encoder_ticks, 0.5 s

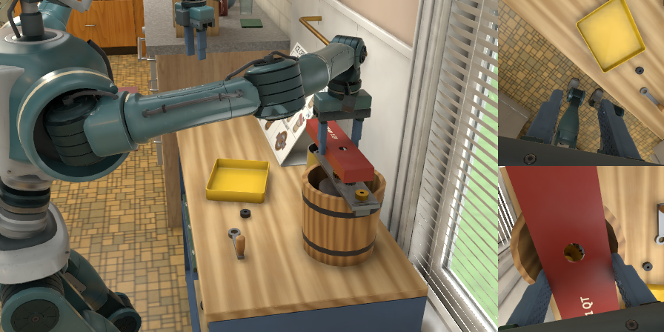R joints 104 27 -107 65 -74 86 -39, 584 -192 268, 1 1 -100, -96 27 -1, 62. L joints 138 46 -125 101 -59 88 -124, 440 245 379, 1 0 -100, 20 -98 0, 40. Torso joints 412. Base. Camera -88 -1065 786, 41 79 -46, 89 -46 1
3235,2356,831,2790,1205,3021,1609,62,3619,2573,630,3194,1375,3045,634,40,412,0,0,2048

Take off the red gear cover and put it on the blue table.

3253,2504,782,3179,1147,2926,1843,52,3619,2574,630,3196,1374,3044,635,40,413,0,0,2048
